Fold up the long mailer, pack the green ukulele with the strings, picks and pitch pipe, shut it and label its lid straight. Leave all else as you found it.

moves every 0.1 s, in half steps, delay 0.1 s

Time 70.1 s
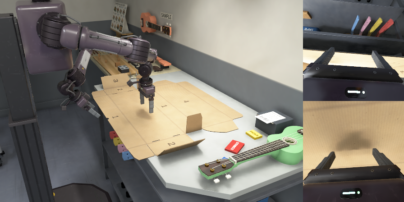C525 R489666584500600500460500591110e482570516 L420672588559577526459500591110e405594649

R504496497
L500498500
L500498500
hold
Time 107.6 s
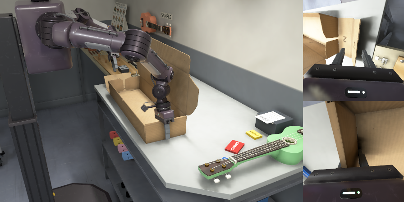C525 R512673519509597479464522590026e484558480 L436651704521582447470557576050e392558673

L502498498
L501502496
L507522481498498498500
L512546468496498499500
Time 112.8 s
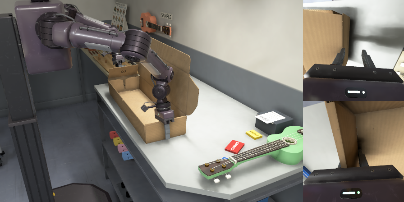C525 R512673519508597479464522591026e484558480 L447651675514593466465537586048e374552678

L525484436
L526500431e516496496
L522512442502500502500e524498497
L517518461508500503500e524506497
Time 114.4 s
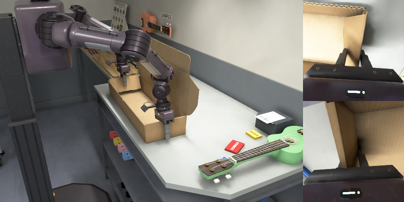C525 R512673519508597479464522591026e484558481 L453664662501600498463502593037e391555674

L486534530532500514500
L486532530530500512500e547508479
L488526528526498510490e542508480
L491526522
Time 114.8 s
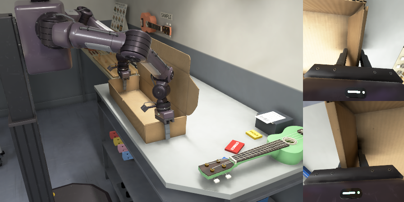C525 R512673519508598479464522591026e484558481 L451669666493598518463481591026e400556670

L492530515508500503500
L492534515
L492536515
L490536516
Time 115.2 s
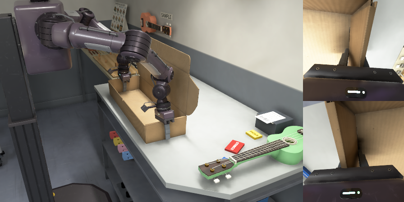C525 R512673519508598480464522591026e484558481 L451672666493598519464479591026e402559669

hold
hold
hold
hold
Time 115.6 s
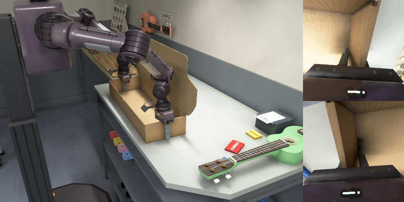C525 R512673519508598480464522591026e484558481 L451673666493598520464479591026e402559669

hold
R503502504500500500500 L503504504500500500500
hold
hold
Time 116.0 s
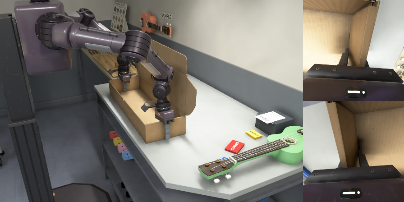C525 R512673519508598480464521591025e484558480 L452672666492598519463480591025e401559669

hold
hold
R498498500500500500500 L498498500500500500500
hold
hold
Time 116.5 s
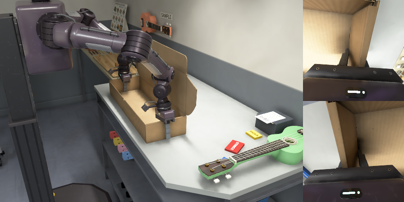C525 R512672519508598481464521591025e484558480 L452672666492598519463480591025e401558669

L498500498
R498500498498500498515 L498500498500500500515
hold
hold
R498500498
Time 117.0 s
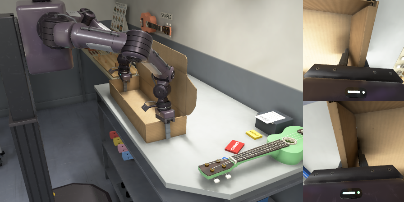C525 R512672519508598481464521591025e484557480 L452672666492598518463480591039e401558669

hold
R498500498500500500500
R498500498500500500510 L498500500502500500510
R497492494502500500500 L494494503500500500500
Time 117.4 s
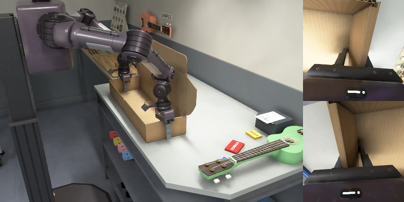C525 R512672519507598481464521591047e484557480 L452672666492598519463480591047e401558669

R496478488508500503500 L491484505493500497500
R495446493515500506500 L492454501487500494500
R490412501517500508500 L495416493483500494500
R491396505519500507500 L494396487483500492500
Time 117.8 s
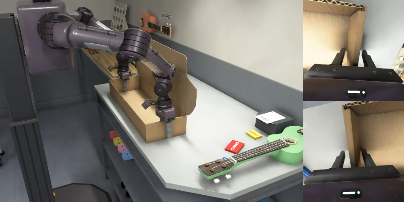C525 R511664518504599488463512592050e480552469 L451665667495599512463487592050e392553673

R494400499517502506525 L489396483484500490500
R508426471512506502500 L470412486491498483500
R527462435508512497500e467484450 L440438492500498474500e445490510
R534486414503516493500e467492456 L419460496508498469500e349498506
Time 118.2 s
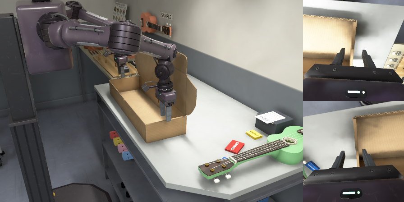C525 R513645514502600500466501594050e473546456 L446644664506600504462498592050e372546678

R537496410501516494500e471500464 L413468497511498462500
R536500412501516494500 L413474497513498466500
R538500416501516492500 L419478496512498468500
R539504418501516492500 L421480495512498470500e338502414
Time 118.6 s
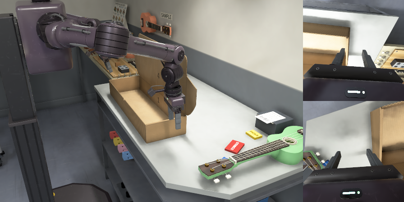C525 R521644495507600501478501598075e465547447 L428637663531594513460500592050e332551669

R540502411501516492500 L441482500509498478500e388486423
R544502401501518492500 L472490502505498491500e453488466
R550502396501520492500
R550502396501520490500
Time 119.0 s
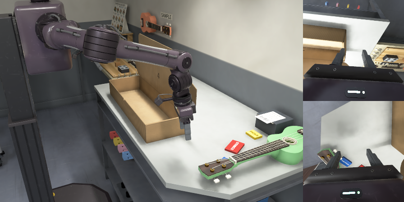C525 R529644477512599501489500599075e461548443 L418634662543588519459500591050e317549659

R546500396501518490500
R543498395501518490500
R529498421499514492500
R512498468
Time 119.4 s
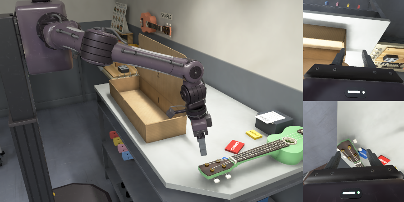C525 R541645454519598500504500600075e460549442 L418634662543588519459500591050e317549659

R502498498
hold
hold
hold
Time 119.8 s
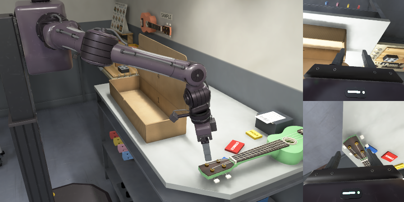C525 R543645449520598499507500600075e460549442 L418634662543588519459500591050e317549659

hold
R496498499 L496498503
R496496499
R496496499
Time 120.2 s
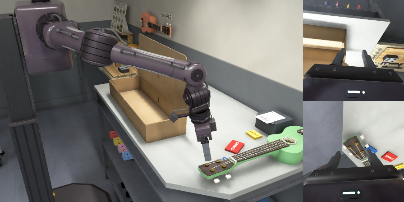C525 R543645449520598499507500600075e459549442 L418634663543588519459500591050e317549659

hold
hold
hold
B500495505
B499487513
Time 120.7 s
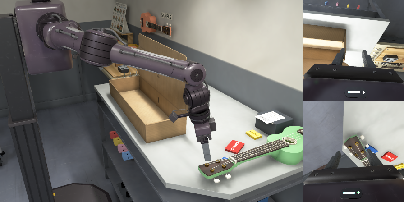C525 R542645449520598499507500600075e459549441 L418634663543588519459500591050e317549659

B498476523
B497466532
B497458540
B497452546
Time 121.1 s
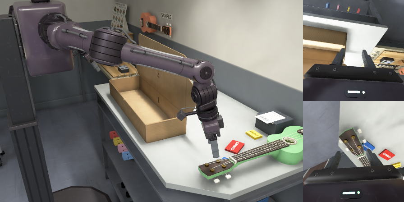C525 R551644452521598500500500600075e469549438 L413634657541588521453500588050e312549646

B497446551
B498443554
B498442555
B498443555
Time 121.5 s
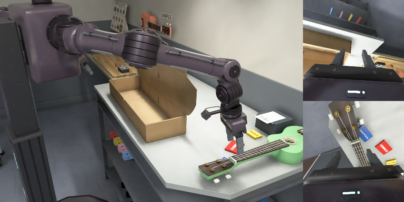C525 R576645460520598504482500598075e501549432 L403634637537588529438500579050e306549604

B497445553
B497450549
B498456543
B498463536
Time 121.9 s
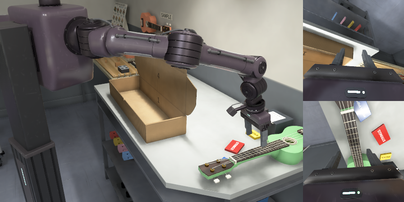C525 R596645471519598507467500594075e525549432 L398634618532588535426500568050e306549572

B498471527
B498481518
B499491509
hold
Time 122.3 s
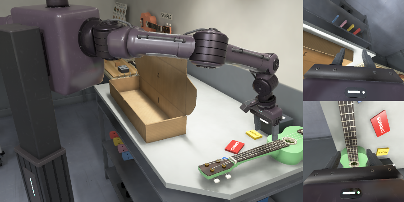C525 R605645477518598508460500592075e534549432 L397634609529588537422500562050e308549560

hold
hold
hold
hold
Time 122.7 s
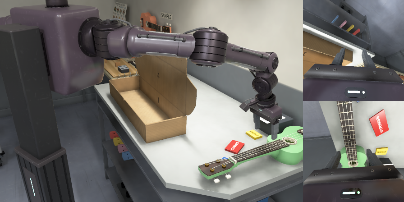C525 R605644478519598508460500591075e535549433 L395634610529588537421500562050e308549559

hold
hold
hold
R508532499500500500489
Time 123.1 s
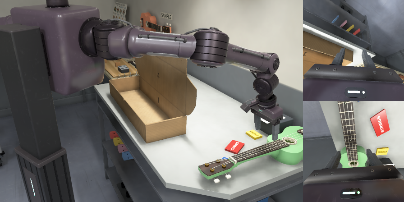C525 R605645477519598508460500591075e535549432 L396634609529588537422500562050e308549559

R522568497
R526576498
R522570501
R519562503
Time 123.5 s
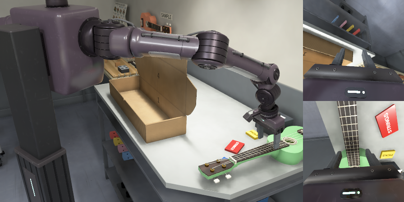C525 R610659477518598508460500591064e538555443 L396634609529588537422500562050e308549559

R517554506
R517538508500498498500
R516524510
R509510507
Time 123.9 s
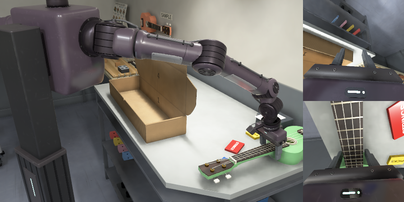C525 R614670479518598508459500591064e539563454 L396634609529588537422500562050e308549559

hold
hold
R498496498502500500460
R498496498502500500460
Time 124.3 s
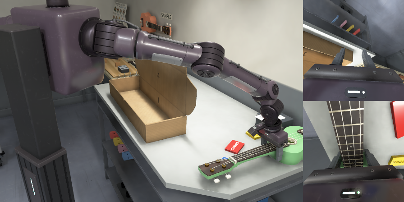C525 R615671479519598508459500591064e539564455 L396634609529588537422500562050e308549559

R498498498500500500460
R498498500500500500460
R498498500500500498460
R498498500500500498490
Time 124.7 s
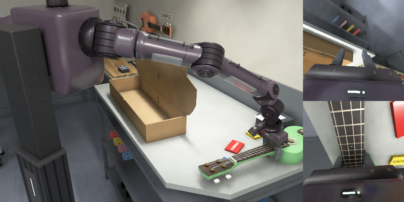C525 R615671479518598509459500591046e539564455 L396634609529588537422500562050e308549559

R498498500500500500490
R498498500498500500490
hold
R498498498
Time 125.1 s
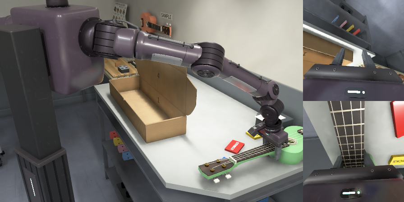C525 R615671479519598509459500591046e539564455 L396634609529588537422500562050e308549559

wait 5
R499498496
hold
hold
hold
R498478498
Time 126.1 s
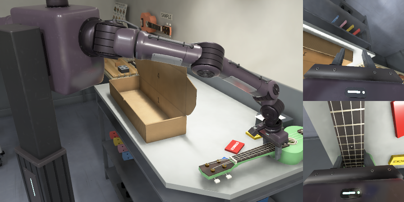C525 R616671479519598509459500591046e539564455 L396634609529588537421500562050e308549559

R495456497
R485432496
R475412492e492442430
R466400487e483442422
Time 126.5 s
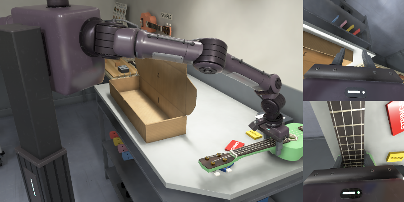C525 R614661478518598507459501591046e539554445 L396634609529588537422500562050e308549559

R460400486
R460400488
R464406489
R477440493
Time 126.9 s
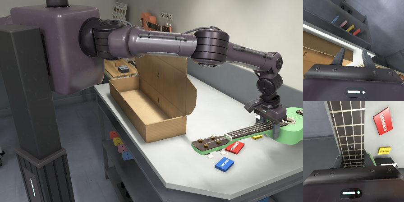C525 R606639475518598508459501591046e533548429 L396634609529588537421500562050e308549559

R492478499
hold
R500496502502500498500
R491494495502498498500
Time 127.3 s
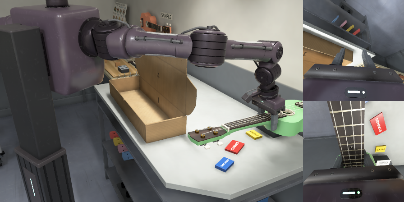C525 R604635474518598508459500591046e533548428 L396634609529588537421500562050e308549559

R454494464502484498500
R418494433502470498500
R401494419500466498500
R399494420500464498500e413532414
